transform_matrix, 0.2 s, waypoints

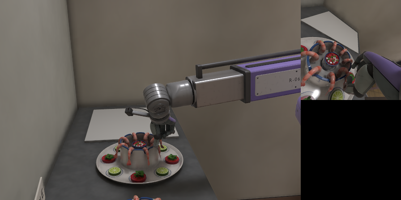R 611 164 90, 0 0 -100, 7 -100 0, 10, tips 17 28 104, 18 69 106, 6 37 86, -8 32 78, -19 32 70. Base. Camera 396 1002 532, 26 -91 -31, -96 -27 -1
matrix: 0.997 0.073 0.001 0.611 0.073 -0.997 0.000 0.164 0.001 0.000 -1.000 0.090; gripper: 0.010; thumb: 0.017 0.028 0.104; index: 0.018 0.069 0.106; middle: 0.006 0.037 0.086; ring: -0.008 0.032 0.078; little: -0.019 0.032 0.070
base: 0.000 0.000 0.000

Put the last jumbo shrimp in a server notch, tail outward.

matrix: 1.000 -0.030 0.000 0.602 -0.030 -1.000 -0.001 0.165 0.000 0.001 -1.000 0.090; index: 0.018 0.068 0.105; ring: -0.008 0.032 0.077; little: -0.018 0.033 0.071
